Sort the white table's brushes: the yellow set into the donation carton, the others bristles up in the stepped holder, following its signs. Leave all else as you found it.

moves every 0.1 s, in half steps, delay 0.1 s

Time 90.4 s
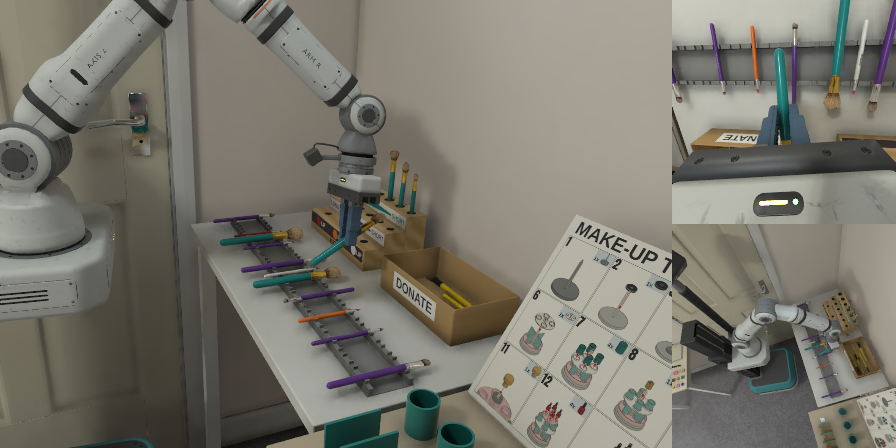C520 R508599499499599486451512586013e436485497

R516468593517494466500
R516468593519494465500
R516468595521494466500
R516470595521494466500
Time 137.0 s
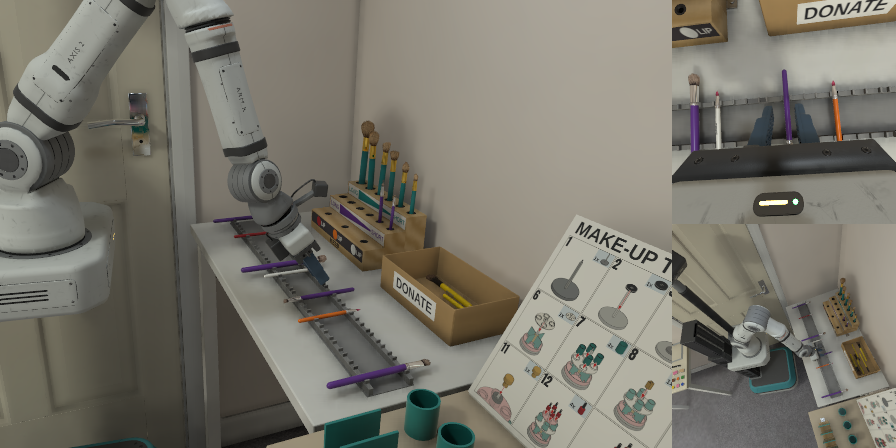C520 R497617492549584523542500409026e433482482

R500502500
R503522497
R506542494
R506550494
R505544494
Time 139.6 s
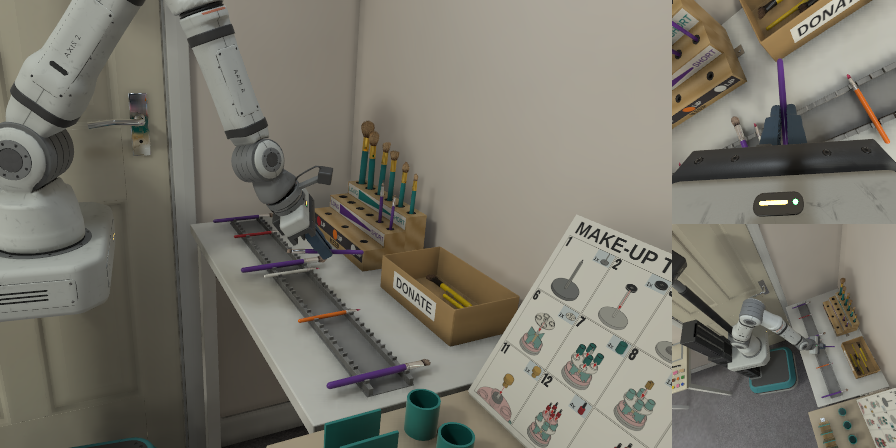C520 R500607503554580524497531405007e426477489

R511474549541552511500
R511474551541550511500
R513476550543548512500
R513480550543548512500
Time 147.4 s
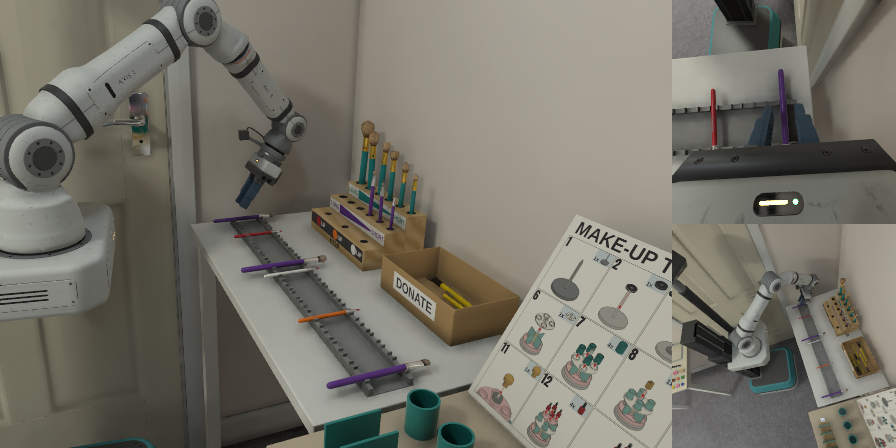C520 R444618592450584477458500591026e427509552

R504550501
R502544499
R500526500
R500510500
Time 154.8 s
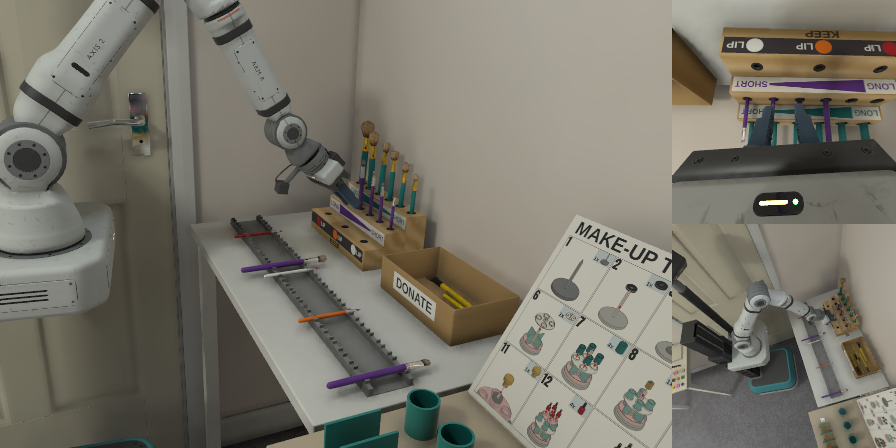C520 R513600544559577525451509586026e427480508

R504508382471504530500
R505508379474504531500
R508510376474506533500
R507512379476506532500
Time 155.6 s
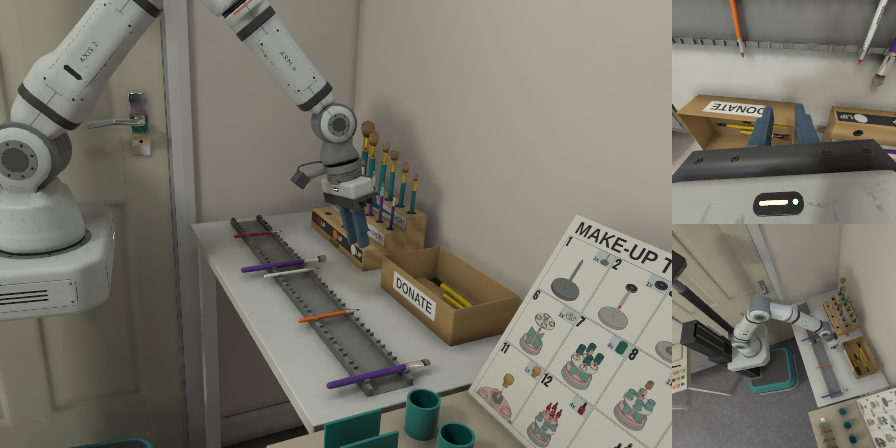C520 R514605496519598493449516585026e437485493

R509514384482506537500
R508514383484506536500
R509514384486506536500
R509516384488508535500
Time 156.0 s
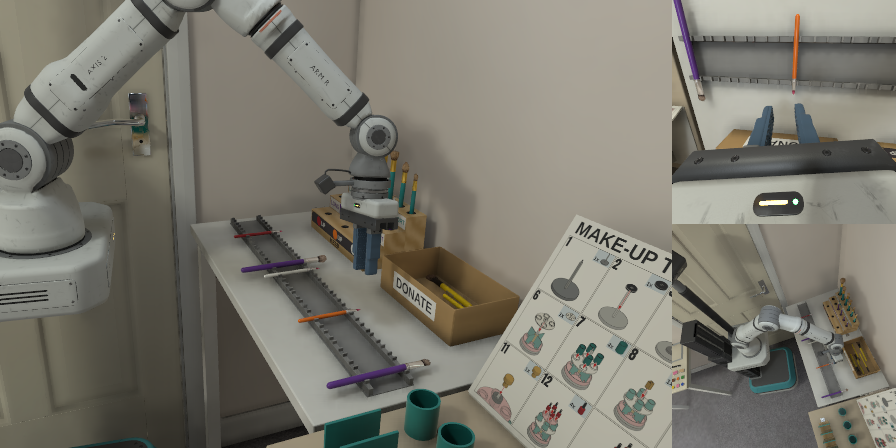C520 R516607472492598482449512585026e448496484

R509518384490508536500
R509520386490510535500
R508520389491510532500
R507522400494510527500
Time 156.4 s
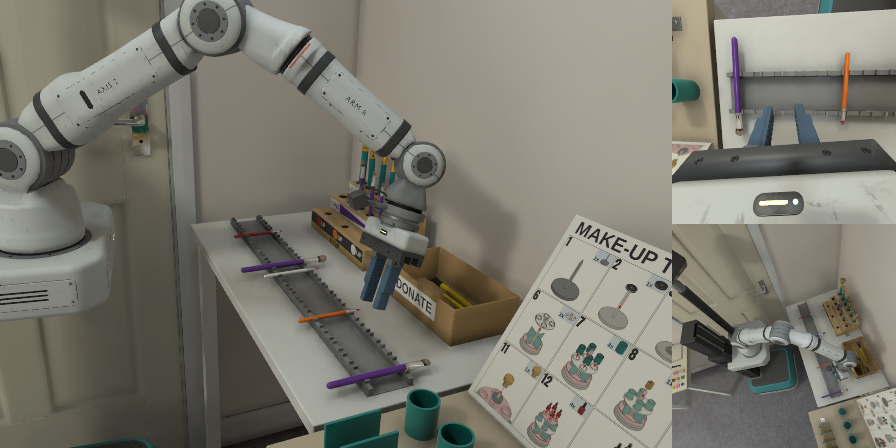C520 R518611449467591477452505588026e459513473

R507524412495510525500
R506524436497508518500
R504522457497506511500
R502514479
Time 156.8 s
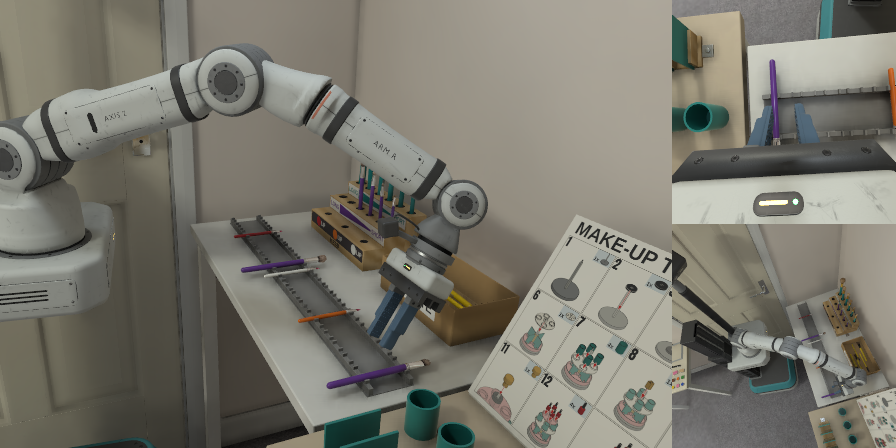C520 R519616432452585478457500590026e465530465

R500506492
hold
hold
R500520500
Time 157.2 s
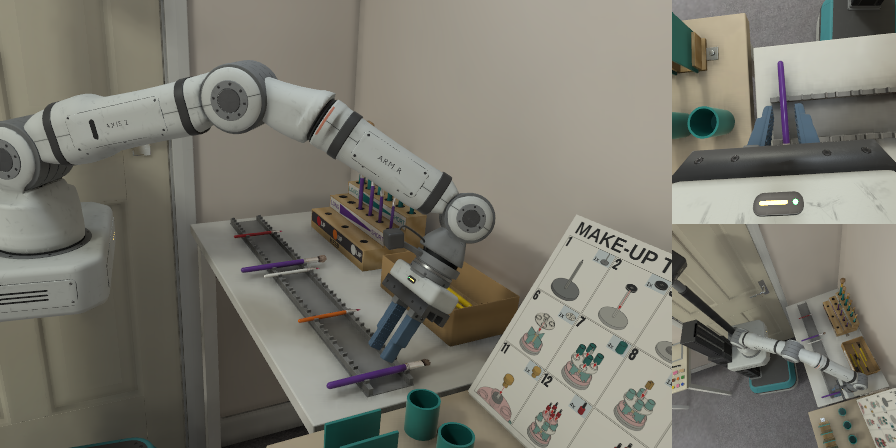C520 R519617430451584477458500591026e465532465

R499540498
R498550499
R499542498
R498526501
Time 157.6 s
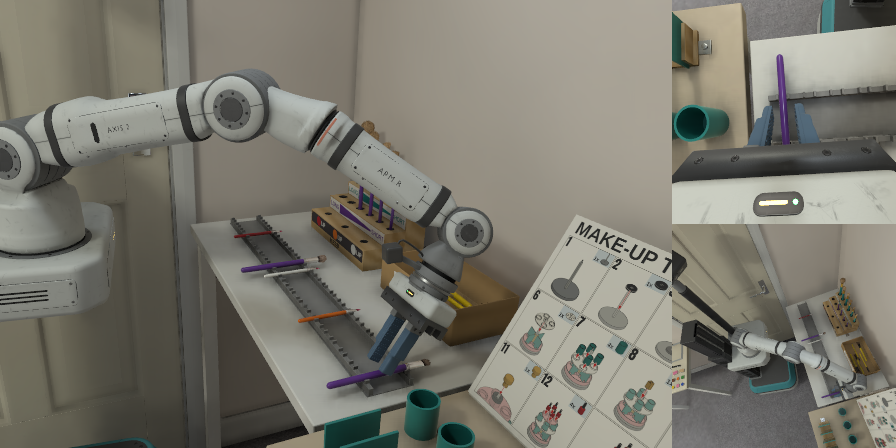C520 R519625430451584477458500591026e467537464

R500510500
hold
R500498500500500500474
hold
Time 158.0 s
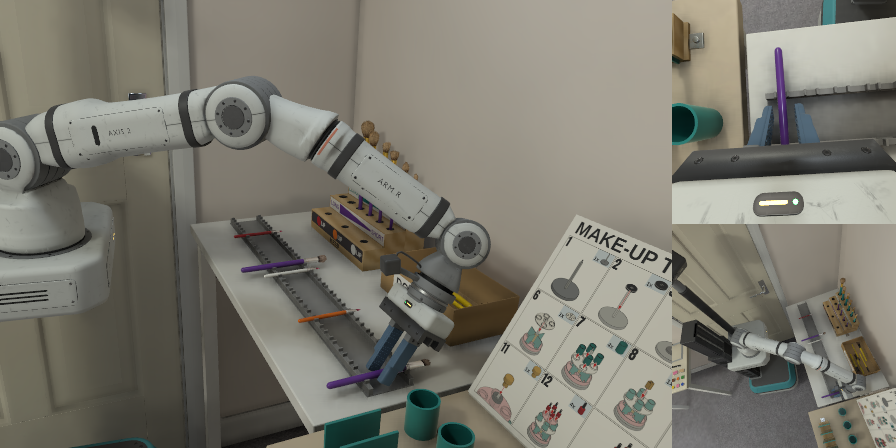C520 R519627430451584477458500591026e467537464

hold
hold
hold
hold
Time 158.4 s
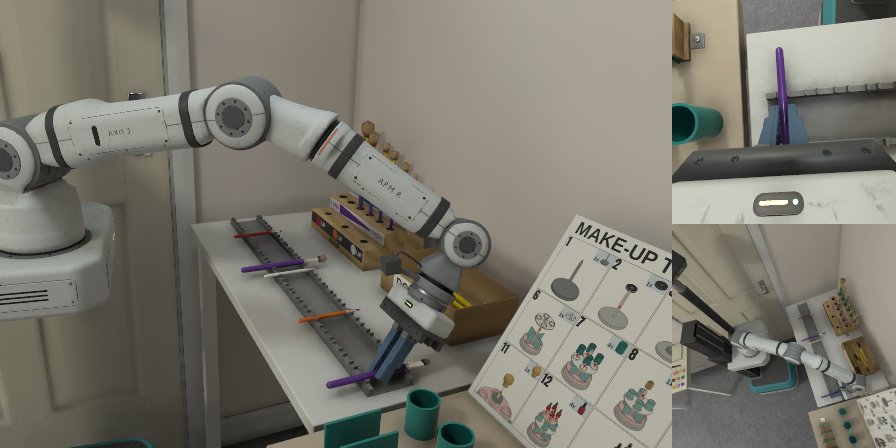C520 R519627430450584477458500591009e467538464

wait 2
R500480500
R499460504
R498440521501498496500
R493436546502494491500
R490440572502492487500
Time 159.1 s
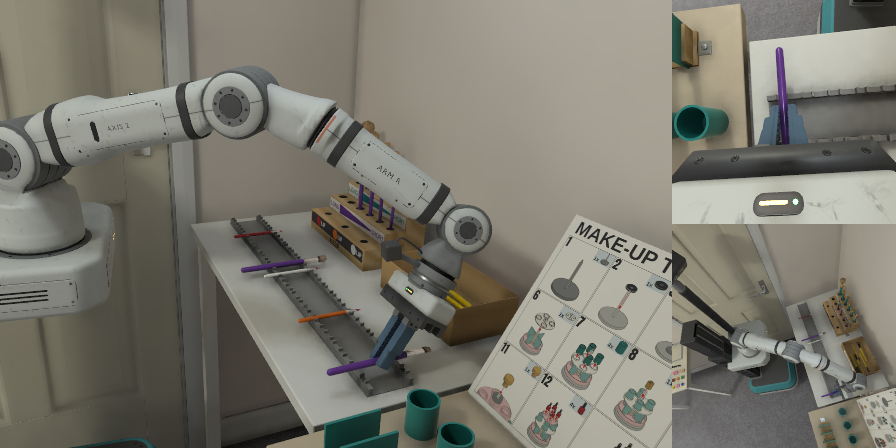C520 R519618433452585477457500590009e464527467

R487448589505490482500
R488456600506490477500
R490460603506490473500
R488466606506490473500
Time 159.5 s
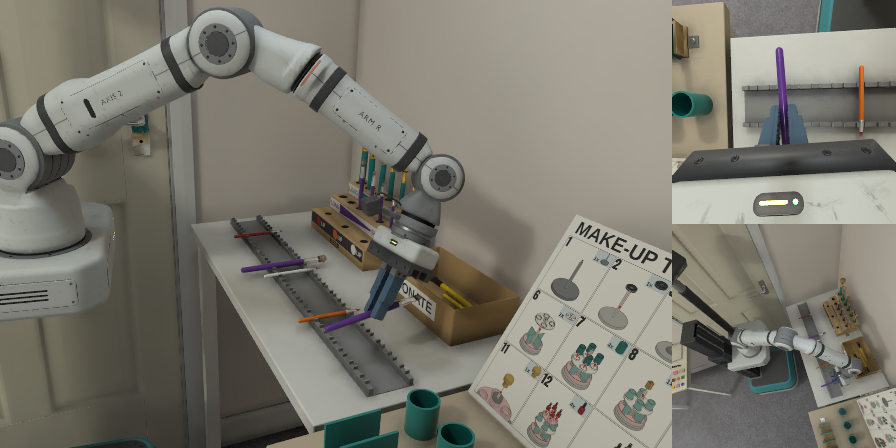C520 R516608451466591476451505587009e455506478

R488470606508490470500
R489472608510492470500
R489472608512492469500
R489474610514492469500
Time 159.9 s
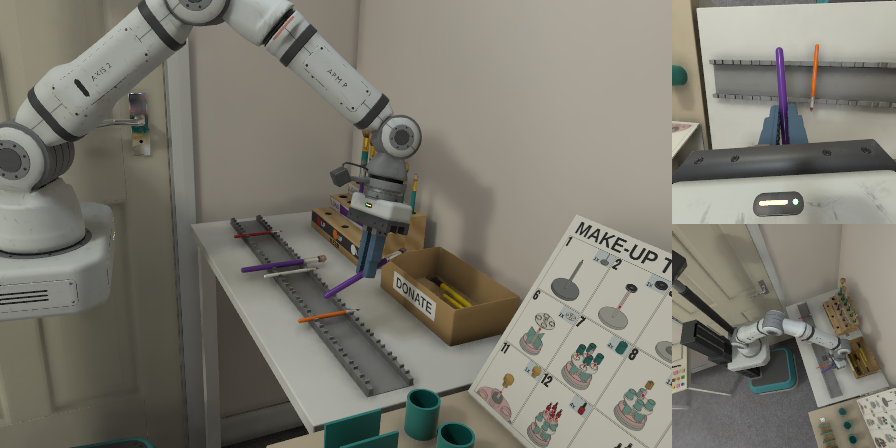C520 R514602473488597479447511584009e443491488

R490476612513492467500
R490476612515494466500
R490476612517494468500
R492478611520494469500
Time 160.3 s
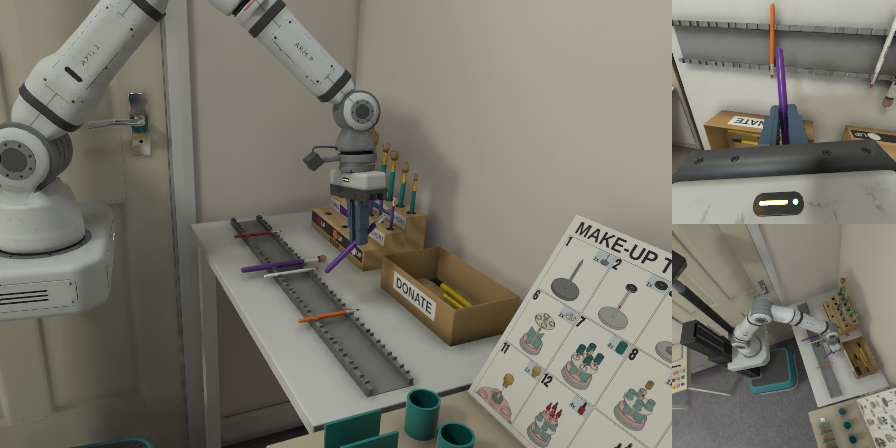C520 R512598496512599488446516583009e431481496

R492480613520492469500
R493480615520492471500
R492480617522494470500
R494482617525494472500
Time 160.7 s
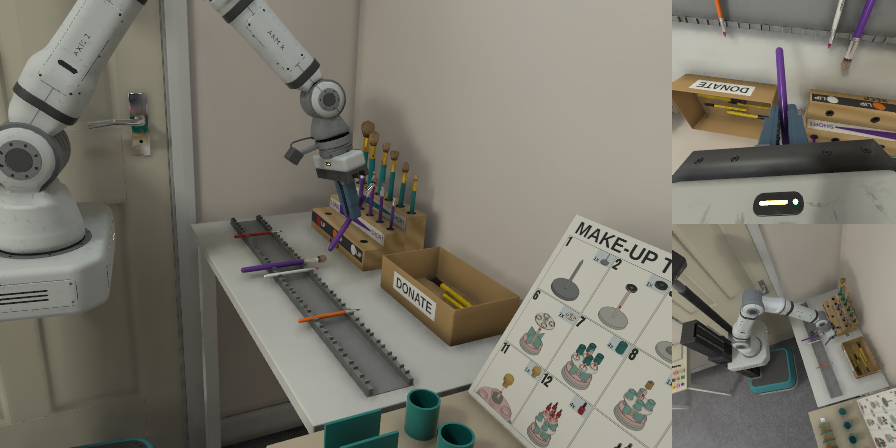C520 R511593520534594503446517582009e423476502

R494482617525494472500
R496484616525494473500
R494484619528494475500
R498486618528494475500
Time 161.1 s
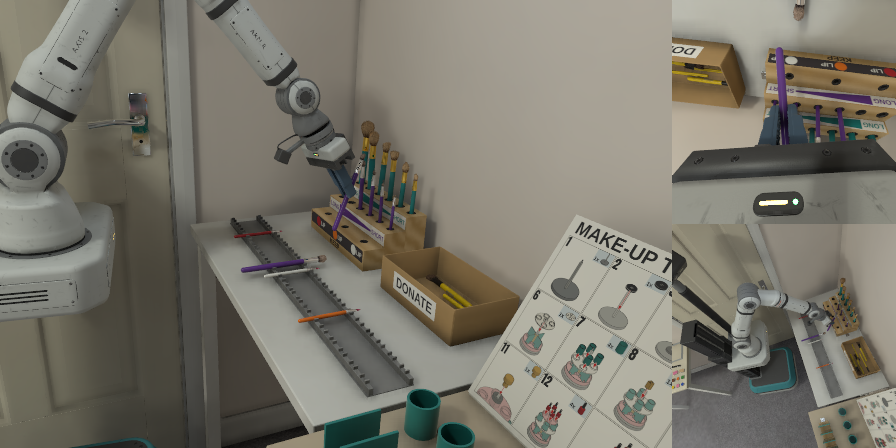C520 R510590543551584520446513583009e419475508

R499486620528494477500
R501488621528496477500
R505490620529496479500
R512494607526496482500
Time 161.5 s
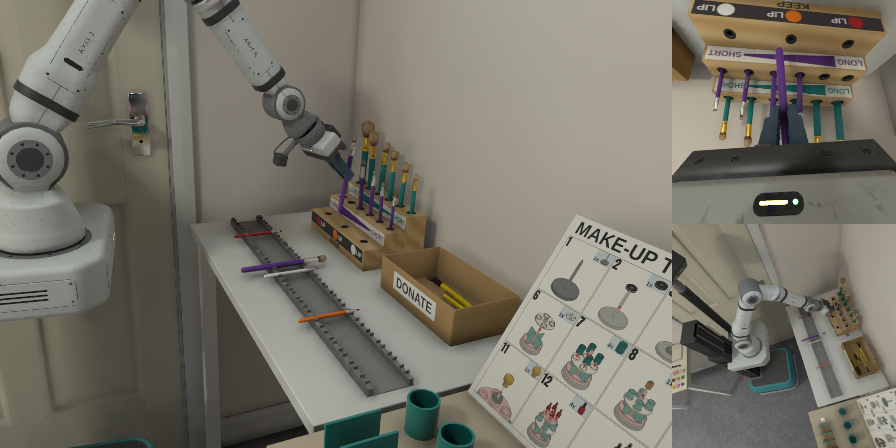C520 R510587568563569536445506583009e420479517

R515496592523496485500
R520500567517496488500
R520502546510498491500
R515502523
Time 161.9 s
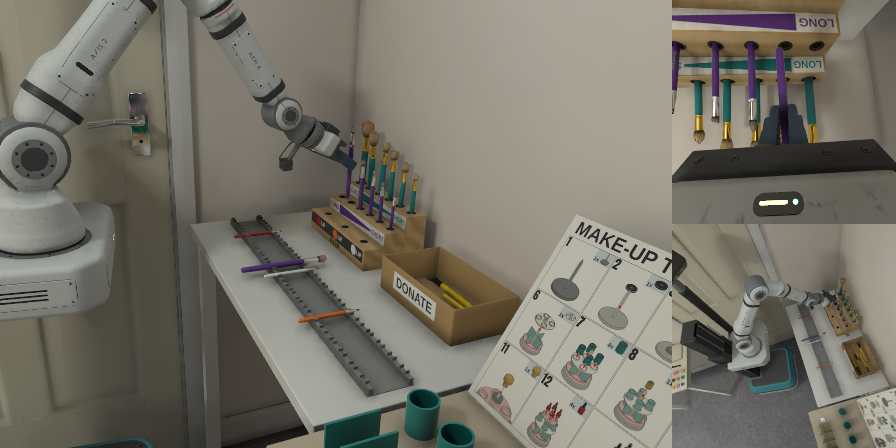C520 R514587585568556547443500582009e424484524

R505502509502500499500
R500498500
hold
hold
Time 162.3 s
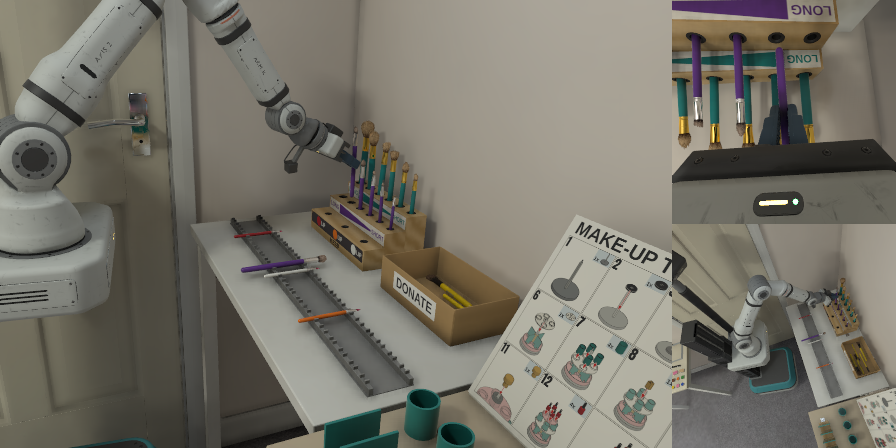C520 R515587587569555548443500582009e425485524

R499508498
R499516496
R499524498
R499526498
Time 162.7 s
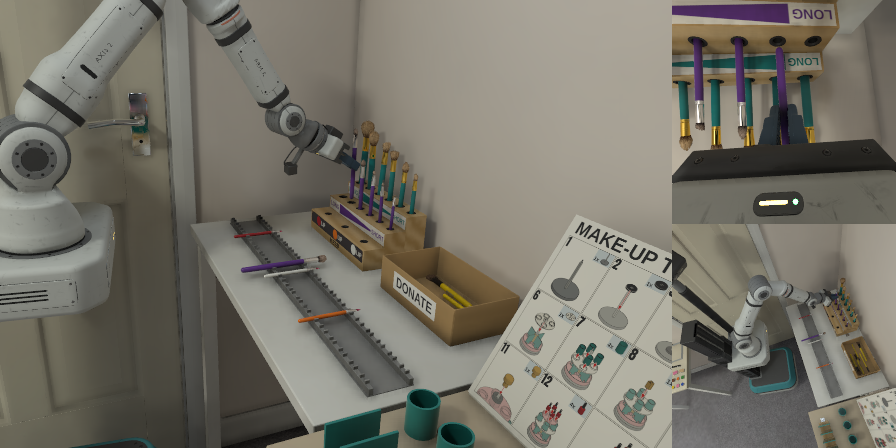C520 R515589586569555548443500582009e426486525

R500532500
R500536500
R500540500
R500536500
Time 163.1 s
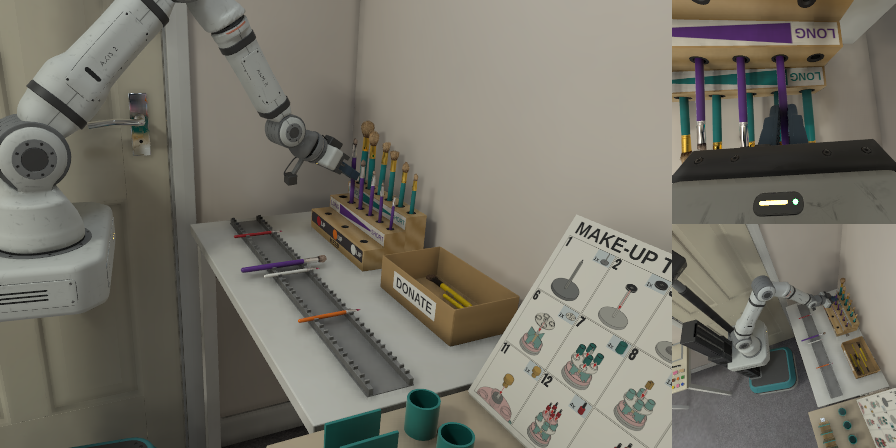C520 R515596586569555548443500582009e429490527

R499522498
hold
hold
hold
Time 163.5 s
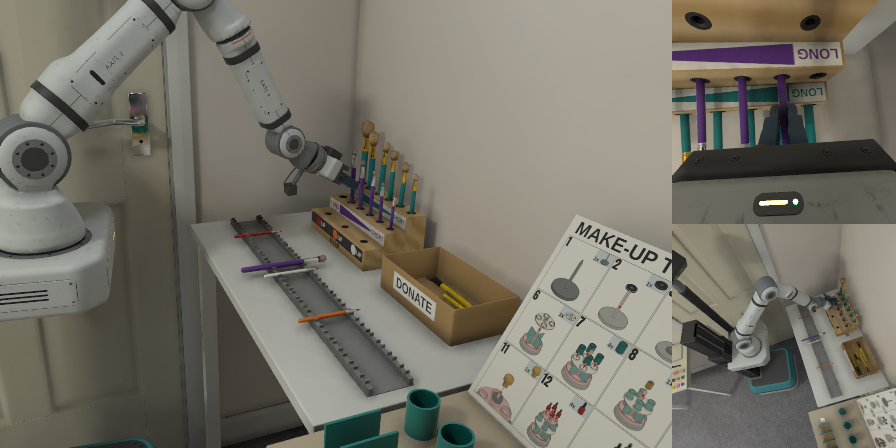C520 R515600586569555548443500582009e431492528

R500500500500500500517
hold
hold
hold
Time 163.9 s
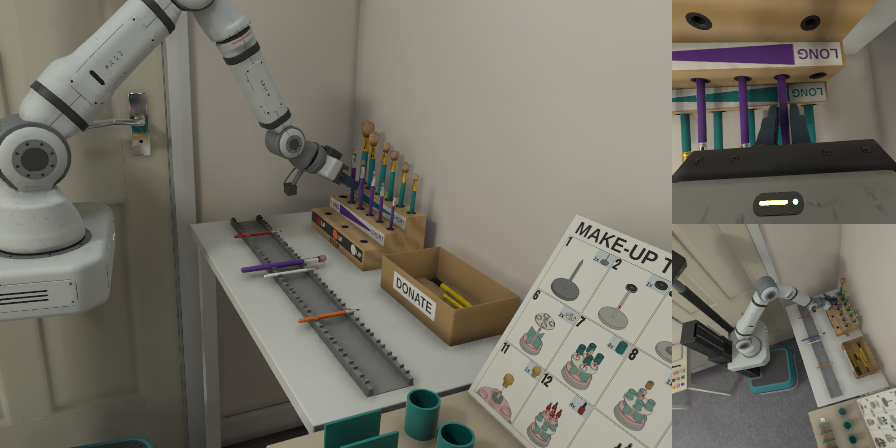C520 R515600586569555548443500582023e431492528

hold
hold
R484490490
R470480478498500501500
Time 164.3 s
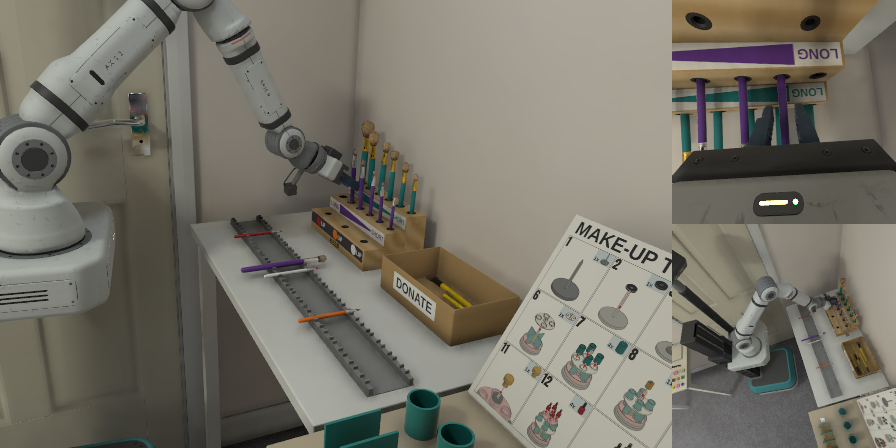C520 R514600585569555548443500582026e430491528

R456482459491500511500
R452494444484502522500
R453502435479504527500
R455508434478504530500
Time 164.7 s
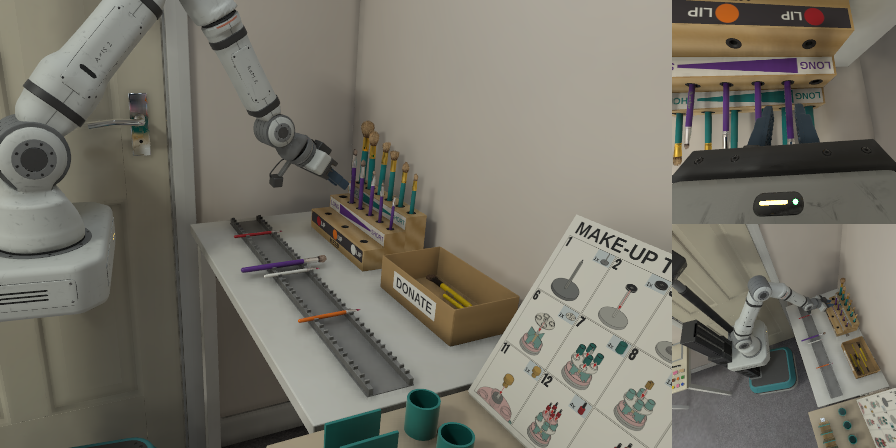C520 R505597575562567541444500583026e423483522

R460512437476504532500
R464514438475504535500
R467514439475504535500
R467514439477504534500
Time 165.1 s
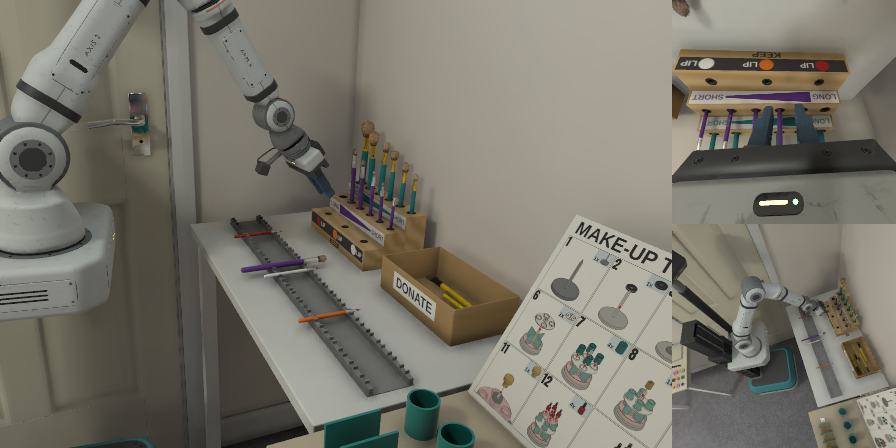C520 R496600563545585527446501584026e420478516

R470514442479504534500
R471514444479506534500
R472516444477506534500
R473516445477506534500
